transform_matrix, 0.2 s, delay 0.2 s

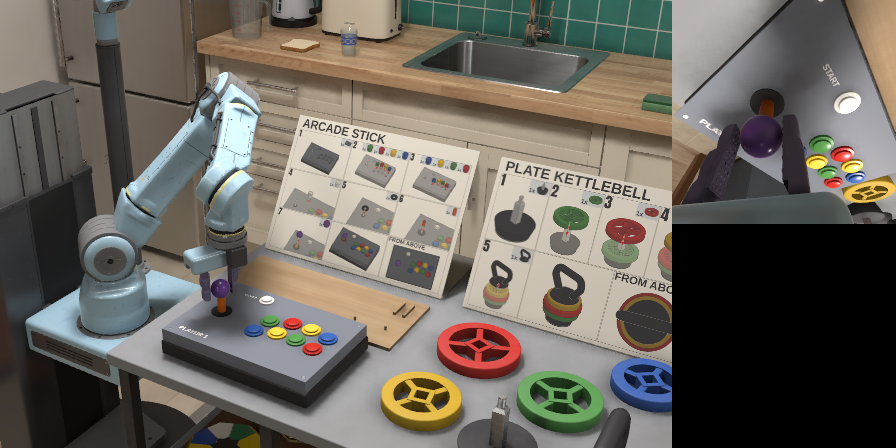R 450 -91 103, -1 0 -100, 43 90 0, 41. Camera 1314 -1195 912, -45 77 -44, 86 51 1
matrix: -0.902 0.431 -0.005 0.450 0.431 0.902 0.002 -0.091 0.005 0.000 -1.000 0.103; gripper: 0.041

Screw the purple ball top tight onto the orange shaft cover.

matrix: -0.873 -0.489 -0.006 0.431 -0.489 0.873 -0.002 -0.092 0.007 0.001 -1.000 0.102
